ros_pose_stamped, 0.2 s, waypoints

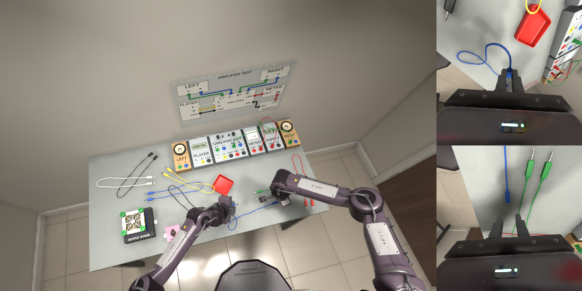R 502 -131 871, 8 -26 -96, 96 29 0, 27. L 479 123 917, 37 -40 -84, 87 -15 46, 11. Base. Camera 213 213 2067, 45 -4 -89, -9 -100 0
right_pose: {position: {x: 0.5020, y: -0.1306, z: 0.8709}, orientation: {x: 0.590, y: 0.795, z: -0.084, w: 0.112}}
right_gripper: {position: 0.0268}
left_pose: {position: {x: 0.4790, y: 0.1225, z: 0.9168}, orientation: {x: 0.759, y: 0.585, z: 0.025, w: 0.284}}
left_gripper: {position: 0.0108}
base: {forward: 0.0000, left: 0.0000, turn_left: 0.000}

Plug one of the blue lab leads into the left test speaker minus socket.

right_pose: {position: {x: 0.5013, y: -0.1282, z: 0.8685}, orientation: {x: 0.590, y: 0.794, z: -0.087, w: 0.117}}
left_pose: {position: {x: 0.4791, y: 0.1225, z: 0.9168}, orientation: {x: 0.759, y: 0.585, z: 0.025, w: 0.284}}
left_gripper: {position: 0.0000}
base: {forward: -0.0001, left: 0.0000, turn_left: 0.000}
